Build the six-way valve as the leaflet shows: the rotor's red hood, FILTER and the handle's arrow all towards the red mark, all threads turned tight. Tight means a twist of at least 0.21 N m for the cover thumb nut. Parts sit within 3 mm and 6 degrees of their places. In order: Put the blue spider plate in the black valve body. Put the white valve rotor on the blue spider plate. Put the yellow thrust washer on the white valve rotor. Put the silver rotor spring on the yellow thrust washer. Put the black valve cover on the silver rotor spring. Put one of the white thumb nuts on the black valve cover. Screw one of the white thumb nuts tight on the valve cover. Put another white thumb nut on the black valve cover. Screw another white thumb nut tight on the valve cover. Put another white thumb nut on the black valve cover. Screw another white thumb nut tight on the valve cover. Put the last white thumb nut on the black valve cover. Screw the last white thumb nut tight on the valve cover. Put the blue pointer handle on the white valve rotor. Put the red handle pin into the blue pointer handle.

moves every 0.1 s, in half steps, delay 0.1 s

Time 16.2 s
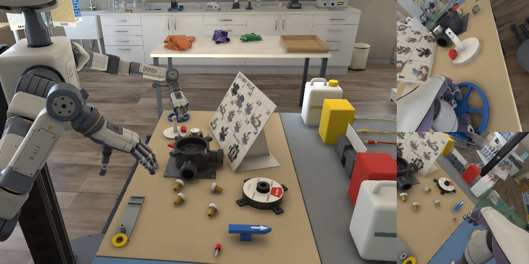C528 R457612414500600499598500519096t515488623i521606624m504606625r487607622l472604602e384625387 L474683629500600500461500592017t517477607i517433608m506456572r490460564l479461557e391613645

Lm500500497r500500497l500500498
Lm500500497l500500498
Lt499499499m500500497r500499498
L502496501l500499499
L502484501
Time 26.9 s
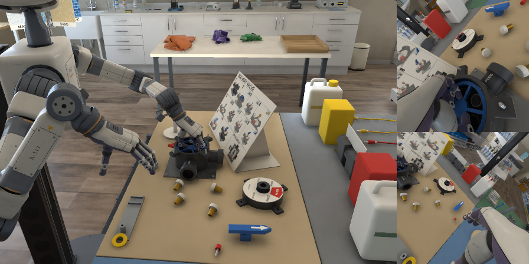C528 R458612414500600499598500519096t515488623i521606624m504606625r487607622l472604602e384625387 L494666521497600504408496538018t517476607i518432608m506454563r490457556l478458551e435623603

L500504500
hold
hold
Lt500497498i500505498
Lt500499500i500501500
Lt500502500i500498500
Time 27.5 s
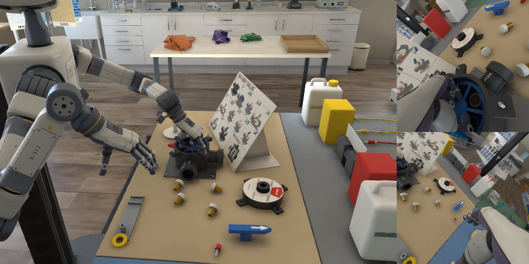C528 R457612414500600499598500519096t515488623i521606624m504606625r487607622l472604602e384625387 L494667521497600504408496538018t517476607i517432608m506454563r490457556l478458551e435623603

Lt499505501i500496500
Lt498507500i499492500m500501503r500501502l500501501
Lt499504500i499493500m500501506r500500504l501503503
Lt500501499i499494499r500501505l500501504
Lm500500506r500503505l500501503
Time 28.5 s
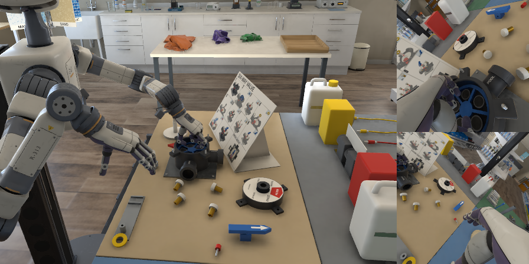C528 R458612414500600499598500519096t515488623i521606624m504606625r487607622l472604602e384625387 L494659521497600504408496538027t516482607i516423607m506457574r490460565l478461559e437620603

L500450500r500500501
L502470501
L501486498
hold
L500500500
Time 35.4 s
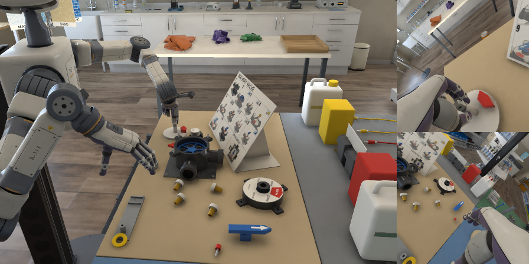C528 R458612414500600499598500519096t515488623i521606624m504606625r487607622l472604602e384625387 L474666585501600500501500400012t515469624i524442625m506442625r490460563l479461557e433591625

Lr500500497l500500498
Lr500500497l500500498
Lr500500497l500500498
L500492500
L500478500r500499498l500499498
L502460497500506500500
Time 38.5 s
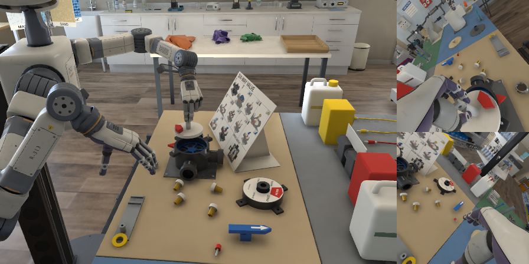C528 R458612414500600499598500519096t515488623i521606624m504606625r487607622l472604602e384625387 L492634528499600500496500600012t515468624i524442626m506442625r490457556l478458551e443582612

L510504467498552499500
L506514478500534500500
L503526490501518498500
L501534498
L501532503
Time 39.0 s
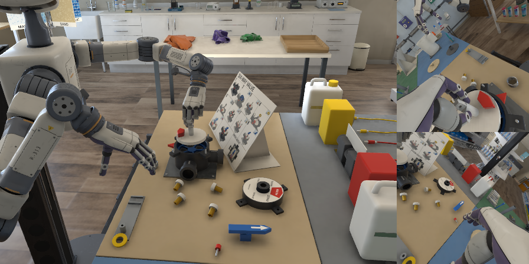C528 R458612414500600499598500519096t515488623i521606624m504606625r487607622l472604602e384625387 L494638521500600500530500596011t515468624i524442626m506442625r490457556l478458551e448587601

hold
L500504500
hold
hold
L500506500498502503500
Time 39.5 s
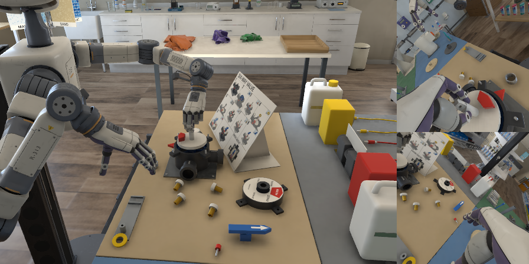C528 R458612414500600499598500519096t515488623i521606624m504606625r487607622l472604602e384625387 L494641521500600500529500596011t515468624i524442626m506442625r490457556l478458551e448588601

L500512500497502505500
L500518500497502505500
L502518501
L500524500
L500528500e499510497
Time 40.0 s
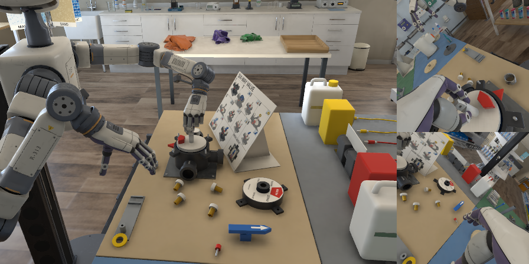C528 R458612414500600499598500519096t515488623i521606624m504606625r487607622l472604602e384625387 L494645521497600498531503595012t515468624i524442626m506442625r490457556l478458551e448591600

L500524500t503481494i498512496m499509497e498506499
L500516500e501502498
L500508500
L500502500
hold
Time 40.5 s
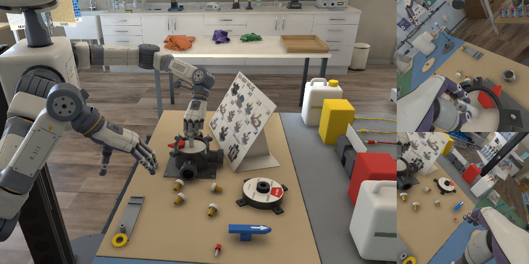C528 R457612414500600499598500519096t515488623i521606624m504606625r487607622l472604602e384625387 L494649521497600498531502595011t515469624i525442626m506442625r490457556l478458551e448592599

hold
Lt501490497i498506498m500504498
Lt500499500i500499500m500500501
Lt500502500i500498500m500498500
Lt500504500i500496500m500496500
Lt500510500i501489500m500488499r500501502l500501501
Lt500511499i500487499m500486499r500503503l501503503
Lt500505500i499491500m500491500r500502506l500501504
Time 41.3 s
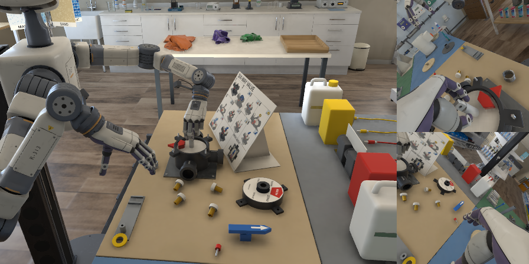C528 R458612414500600499598500519096t515488623i521606624m504606625r487607622l472604602e384625387 L494649521497600498531502595031t515478624i525432626m506431625r490458558l478459552e448592599

Lt500499500r500501504l500501503
Lt500498500i499500500m501500500r500500503l501500506
Lr500500502
L500492500r500500502
L500476500r500500502
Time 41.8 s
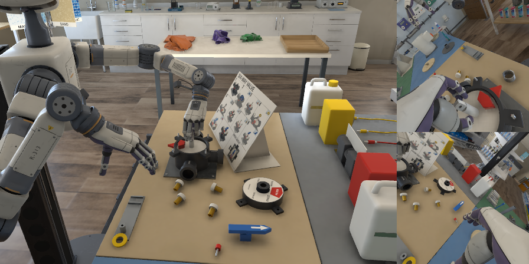C528 R458612414500600499598500519096t515488623i521606624m504606625r487607622l472604602e384625387 L494649521497600498531502595034t515478624i523429625m507428625r490460563l479461559e448592599

L500456500r500500502
L500438500r500500502
L500438500r500500502
L500452500
L500472500
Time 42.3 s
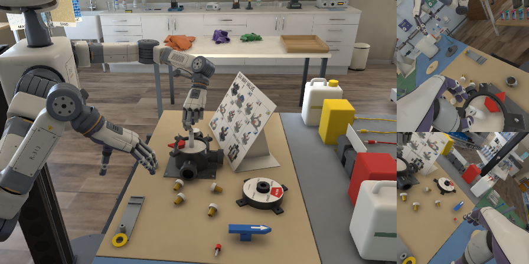C528 R457612414500600499598500519096t515488623i521606624m504606625r487607622l472604602e384625387 L494636521497600498531503595035t515478624i523429625m507428625r490460566l479460559e448587601

L500486500
hold
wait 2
Rm500499500
Ri498500500m500485500r500492501l500499501
Ri496500500m500453485r500462496l502480507
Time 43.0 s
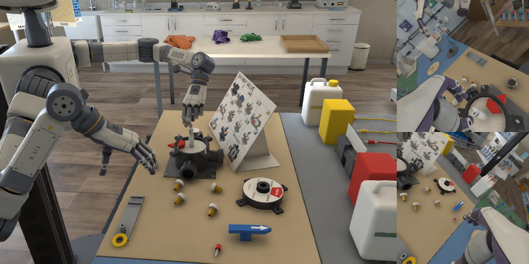C528 R458612414500600499598500519096t515488623i521606624m504603625r487605622l472604602e384625387 L494634521497600498531502595035t515478624i523429625m507428625r490460566l479460559e448586601

Ri495500500m501445465r502437471l505448498
Rm502457453r502446450l507437471
Ri498500500m502482464r502473451l505458452
Rr501495472
Rm501499494l501500484
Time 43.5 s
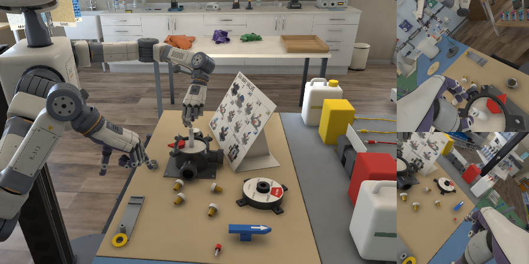C528 R457612414500600499598500519072t515488623i516605624m506544576r490540569l478538565e384625387 L494634521497600498531502595035t515478624i523429625m507428625r490460566l479460559e448586601

Rl501500498
R497510501502502501500t500511501i500489501r500500498l500500497 L497498510500494500500e497490512
R494526503504504500500e467506508 L490492524501484498500
R488550505511508502500t500513501i500487500r500500499e440520523 L481484547501468498500
R480570507515512502500t500510496i499487489e427540545 L468476569501454498500
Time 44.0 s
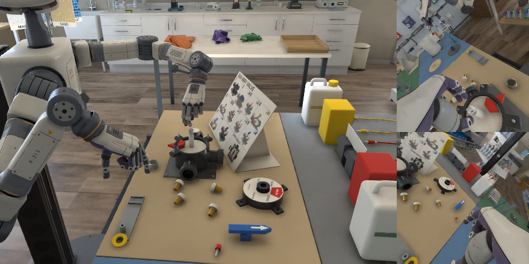C528 R457618414499600503599500516055t515499624i516593625m506544574r490540566l478539560e378627389 L493633526498600499520502598035t515478624i523429625m507428625r490460566l479460559e445582608

R472594509520516502500t500512490i500486484e423564568 L460478590501440498500
R471608510522518502500t501513483i501490484 L456484602501432498500
R469616509524520503500i501497493 L453494607502428501500
R469616509525520501500t500504492i500499498 L453500607502428501500
R469616509523520500500t499501500i500498500 L455506599502432501500
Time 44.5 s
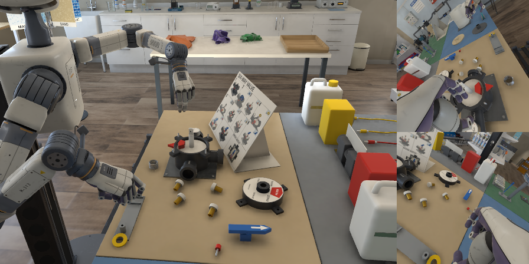C528 R449645417499597524600501500031t516515608i516579608m506544574r490540566l478539559e357643411 L482630551500600500462500592035t515478624i523429625m507428625r490460566l479460559e422575636

R469618509523520500500t499504501i500495498m500500498r500501498l501501498 L459510589500438500500
R472612509523520500500t500501499i500500499m500499500r500501500l501500500e438514598 L468510574500450500500
R474600508520518498500r500500501e439488564 L479508551502464501500
R481580505514512499500m500500501e446474528 L488506528502478501500
R490558501507506500500e468478507 L496504511
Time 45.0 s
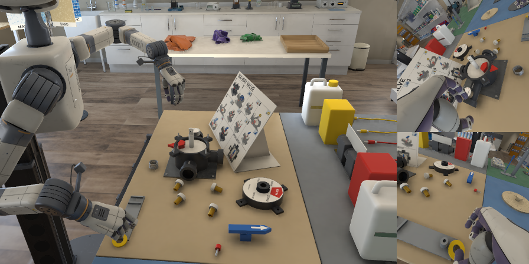C528 R442671420505591541599501485029t516517607i516578607m507543574r490540566l479539559e341644431 L474632568500600500429500570035t515478624i523429625m507428625r490460566l479460559e404574647

R497534498t500499500e487490502
Re496498502
R500502500
hold
hold
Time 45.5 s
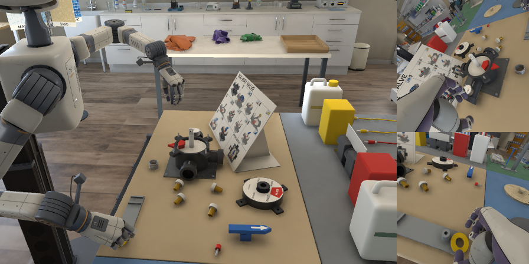C528 R442675420505591542599501484030t516516607i516578607m506544574r490540566l479539559e340643431 L474632569500600500429500570035t515478624i523429625m507428625r490460566l479460559e403574647

R500512500
R501524498500502500500
R501528498e496500502
R500526500e494494494
R499520502e493488489
R499516502e493488489
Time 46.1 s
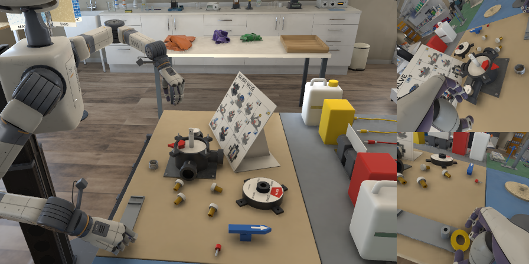C528 R442681420506591542599502484030t516516607i516578607m506544574r490540566l479539559e339643431 L474632568500600500429500570035t515478624i523429625m507428625r490460566l479460559e404574647

hold
hold
R502500501
Rt501505499i501495500
hold
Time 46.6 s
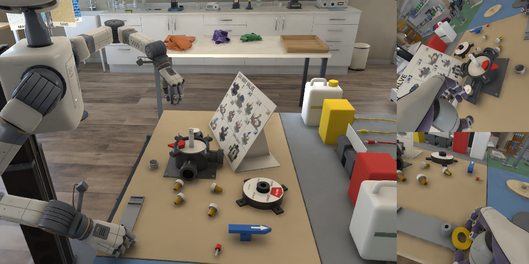C528 R442682420506591542599501484030t516516607i516578607m506544574r490540566l479539559e338642430 L474632568500600500429500570035t515478624i523429625m507428625r490460566l479460559e404574647

hold
Rt499500500i499500500
Rt499501500i500498500m500500499r500500499l500500499
Rt500504499i501495498m500500497r500500497l500500497
Ri501495499l501500497
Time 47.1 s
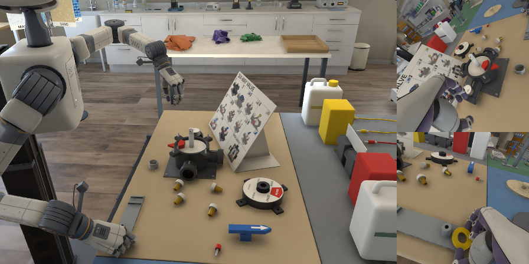C528 R442682420506591542599501484025t516519606i516574608m507544574r490540566l479539559e338642430 L474632568500600500429500570035t515478624i523429625m507428625r490460566l479460559e404574647

Rt501505499i501495499m500500497r500500497
Rm500500497r500500497l501501497
Rm500500497
Rm500500497r500500497
Rm500500497r500500497l500500498
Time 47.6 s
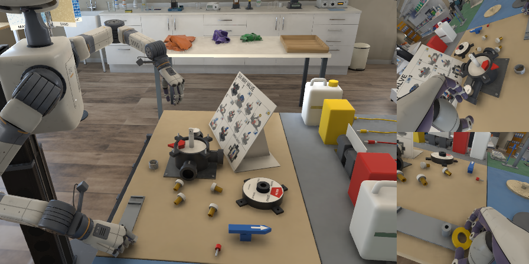C528 R442682420506591542599501484024t517520606i517573607m507544569r490540561l479540555e338642430 L474632568500600500429500570035t515478624i523429625m507428625r490460566l479460559e404574647

Re508512514
Rm500500497r500501497l500500498e517526531
R500500500e520532540
R500490500m500500497l500501499e521528536
R500474500e515516518
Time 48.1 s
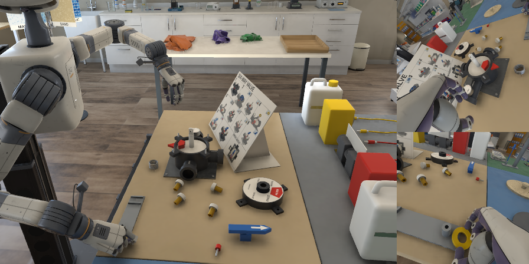C528 R442682420506591542599501483023t517520606i517573607m507544565r490541557l479540552e342647437 L474632568500600500429500570035t515478624i523429625m507428625r490460566l479460559e404574647

R503452506500496500500t500505499i500494499m500501498r499501499l500501499e510504492
R509436517500490500500
R518416532498480499500
R528404547497472501500r500502499l500501500
R534392560497466501500
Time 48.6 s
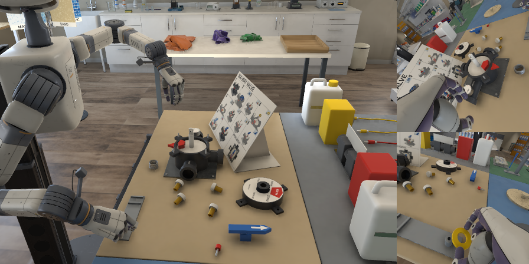C528 R444667425502591541600501493024t517520607i516573608m507545563r490542556l478541551e346647428 L474632568500600500429500570035t515478624i523429625m507428625r490460566l479460559e404574647

R535388563498464499500
R534386564497462498500
R536386565497462498500
R538394569497460501500
R541402576498456499500
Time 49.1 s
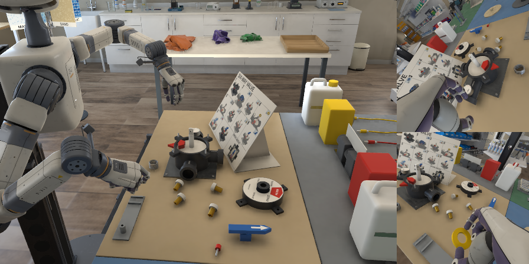C528 R453638441490593536597500525024t517520607i516573608m507545562r490543556l478542551e373640401 L474632568500600500429500570035t515478624i523429625m507428625r490460566l479460559e404574647

R546420583497452498500
R548436589498450496500e645414435
R543458581499454497500
R537476571500460496500
R532488561500466496500
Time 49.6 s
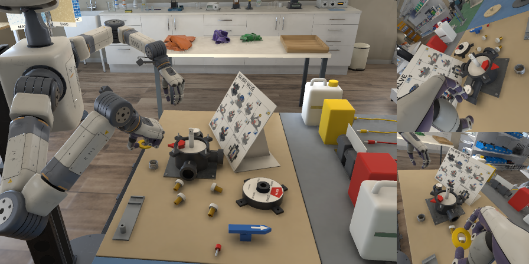C528 R463621461478594526579501562024t517520607i516573608m507545562r490543556l478542551e407618385 L474632569500600500429500570035t515478624i523429625m507428625r490460566l479460559e404574647

R531490558500468496500 L498500499
R533494559500468496500
R534500560502468497500
R535504563502466497500
R532504563500466496500
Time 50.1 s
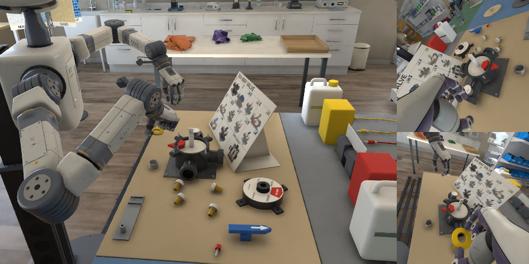C528 R471620475474595518558500582024t517520607i516573608m507545562r490543556l478542551e428614391 L474632568500600500429500570035t515478624i523429625m507428625r490460566l479460559e404574647

R539508579499458495500
R549518601497444494500
R556530614498436492500
R556542617499436490500
R553550610501438491500
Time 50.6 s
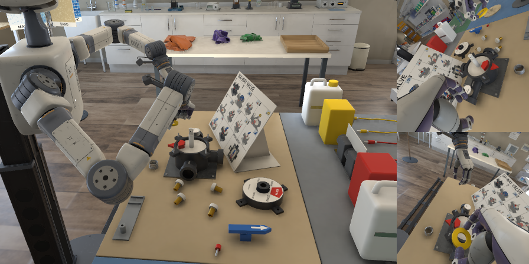C528 R482625498473596504515500599024t517520607i516573608m507545562r490543556l478542551e454621420 L474632568500600500429500570035t515478624i523429625m507428625r490460566l479460559e404574647

R550554604501442491500
R541548587501450494500
R532540568501462494500
R521534543500476496500
R511532521502488497500
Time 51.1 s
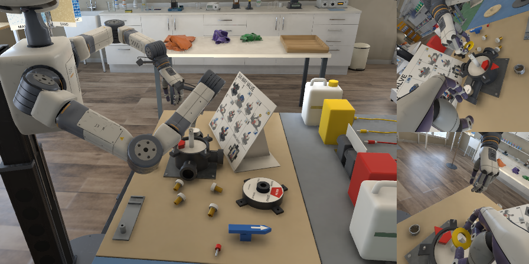C528 R494637520479598494471500596024t517520607i516573608m507545562r490543556l478542551e465620446 L474632569500600500429500570035t515478624i523429625m507428625r490460566l479460559e404574647

R502522504
hold
Ri501494497
hold
hold
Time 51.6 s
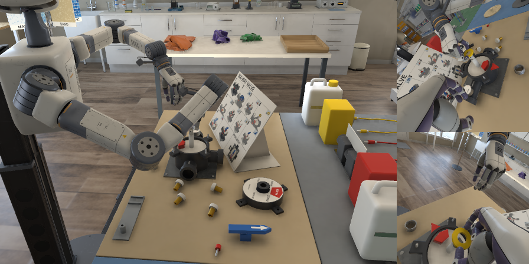C528 R494641522480598494468500595024t517520607i516573608m507545562r490543556l478542551e464621446 L474632568500600500429500570035t515478624i523429625m507428625r490460566l479460559e404574647

R502508501
R503516499
R501524498
R501528498
R500536500
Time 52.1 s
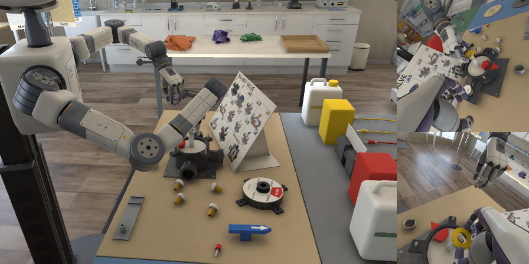C528 R495644522480598494468500595024t517520607i517573608m507545562r490543556l478542551e463623446 L474632568500600500429500570035t515478624i523429625m507428625r490460566l479460559e404574647

R500544500
R500550500
R500550500
R500550500
R500544500
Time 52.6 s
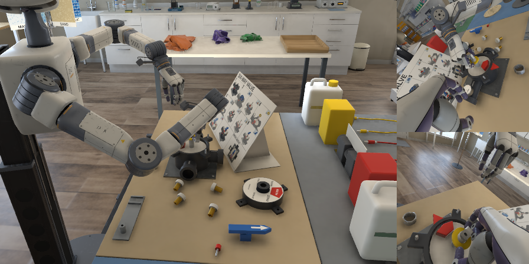C528 R495656522480598494468500595024t517520607i517573608m507545562r490543556l478542551e460627446 L474632568500600500429500570035t515478624i523429625m507428625r490460566l479460559e404574647

R500534500
R499524502
hold
R500504500
hold
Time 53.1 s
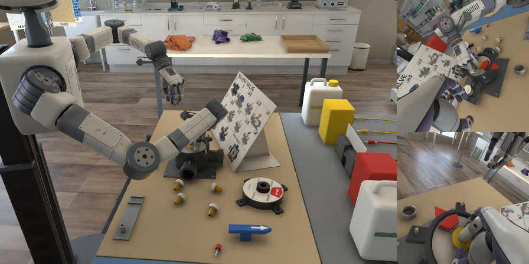C528 R495662522480598494468500595024t517520607i517573608m507545562r490543556l478542551e459629446 L474632568500600500429500570035t515478624i523429625m507428625r490460566l479460559e404574647

hold
Rt499502500i500497499
Rt501500500i500499500
Rt500498500i500502500
Rt498496500i499505500
Rt498496501
